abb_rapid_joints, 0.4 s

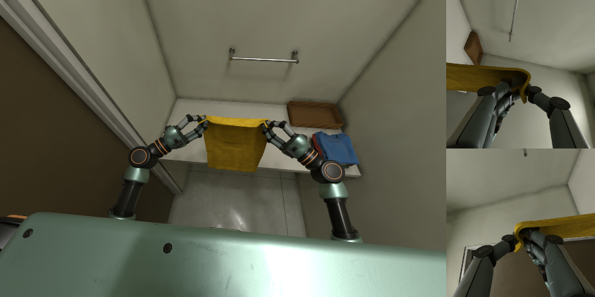R joints -13 20 122 103 -39 117, 487 -121 396, 63 76 15, -3 23 -97, 0, tips 0 -6 145, 12 3 147, -12 5 147. L joints -13 17 123 99 -40 119, 488 111 395, 64 -76 15, 4 23 97, 0, tips 0 10 146, 12 -5 147, -12 -3 145. Torso joints 842. Base. Head 5 57. Camera 121 6 790, 54 5 -84, 9 -100 0
T_ROB_R: MoveAbsJ [-12.8,20.2,122.5,102.6,-38.7,117.2], vmax, fine, tool0;
T_ROB_R: g_MoveTo 0.0;
T_ROB_R: Set_thumb [0.0,-6.2,145.4];
T_ROB_R: Set_index [11.5,3.3,147.0];
T_ROB_R: Set_middle [-11.5,5.4,146.6];
T_ROB_L: MoveAbsJ [-12.5,16.6,122.8,98.5,-40.5,118.8], vmax, fine, tool0;
T_ROB_L: g_MoveTo 0.0;
T_ROB_L: Set_thumb [0.0,9.9,146.1];
T_ROB_L: Set_index [11.5,-4.5,147.4];
T_ROB_L: Set_middle [-11.5,-2.8,145.2];
Set_torso [841.9];
Set_base [0.0,0.0,0.0];
Set_head [5.0,57.0];

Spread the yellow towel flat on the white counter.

T_ROB_R: MoveAbsJ [-8.9,16.9,115.5,99.0,-42.8,116.9], vmax, fine, tool0;
T_ROB_R: Set_thumb [0.0,24.0,124.9];
T_ROB_R: Set_index [11.5,-21.2,132.5];
T_ROB_R: Set_middle [-11.5,-18.5,132.9];
T_ROB_L: MoveAbsJ [-8.7,14.1,115.5,96.7,-43.9,117.1], vmax, fine, tool0;
T_ROB_L: Set_thumb [0.0,-21.8,125.7];
T_ROB_L: Set_index [11.5,20.9,132.1];
T_ROB_L: Set_middle [-11.5,17.8,133.5];
Set_base [0.1,0.0,0.0];
